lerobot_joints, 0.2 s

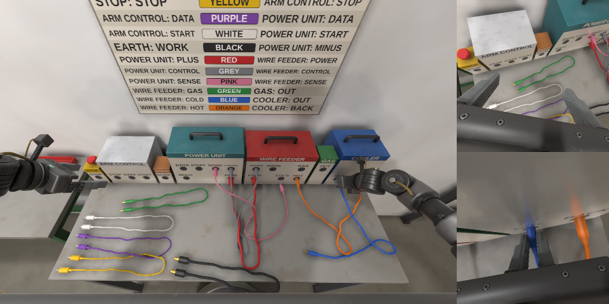R joints 25 49 -41 71 -35 -26 72, 562 -486 59, 49 -1 -87, -1 -100 0, 14. L joints 3 76 -4 127 -62 -15 91, 437 416 316, 50 -28 -82, -48 -88 0, 110. Torso joints 930. Base. Head 0 51. Camera 121 1 820, 63 0 -78, 0 -100 0
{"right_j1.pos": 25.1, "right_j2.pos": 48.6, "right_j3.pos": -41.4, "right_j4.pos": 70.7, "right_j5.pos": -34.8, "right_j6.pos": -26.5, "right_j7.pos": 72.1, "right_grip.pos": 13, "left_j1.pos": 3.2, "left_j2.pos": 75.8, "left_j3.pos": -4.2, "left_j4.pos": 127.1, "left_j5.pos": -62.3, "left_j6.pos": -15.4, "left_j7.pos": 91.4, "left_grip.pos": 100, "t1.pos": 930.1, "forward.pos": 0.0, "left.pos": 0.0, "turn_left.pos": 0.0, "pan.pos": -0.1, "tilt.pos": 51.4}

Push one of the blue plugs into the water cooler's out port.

{"right_j1.pos": 23.0, "right_j2.pos": 49.6, "right_j3.pos": -40.9, "right_j4.pos": 73.6, "right_j5.pos": -32.8, "right_j6.pos": -27.1, "right_j7.pos": 72.7, "right_grip.pos": 0, "left_j1.pos": 1.8, "left_j2.pos": 76.3, "left_j3.pos": -3.3, "left_j4.pos": 127.1, "left_j5.pos": -61.5, "left_j6.pos": -15.1, "left_j7.pos": 91.2, "left_grip.pos": 100, "t1.pos": 930.1, "forward.pos": 0.5, "left.pos": 0.0, "turn_left.pos": 0.1, "pan.pos": -0.1, "tilt.pos": 51.3}
